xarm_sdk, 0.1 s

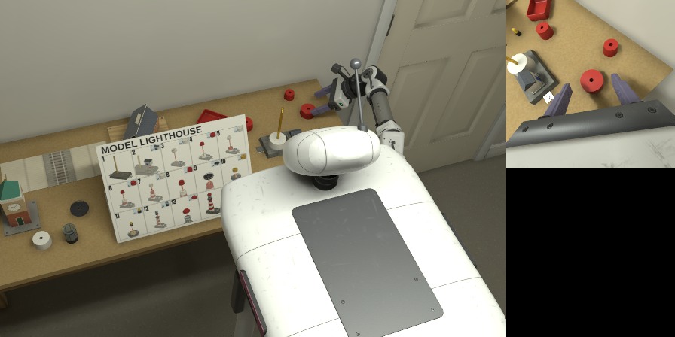R 785 -331 59, 37 60 -71, 85 -52 0, 74. Base. Camera -449 451 1548, 55 -26 -79, -33 -94 7
arm.set_servo_cartesian([784.8, -331.4, 58.8, -179.9, -45.1, 58.3])
arm.set_gripper_position(568)
base.move(0.0, 0.0, 0.0)

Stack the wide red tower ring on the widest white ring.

arm.set_servo_cartesian([794.0, -316.1, 35.8, -179.9, -45.1, 58.3])
base.move(-0.1, 0.0, 0.0)
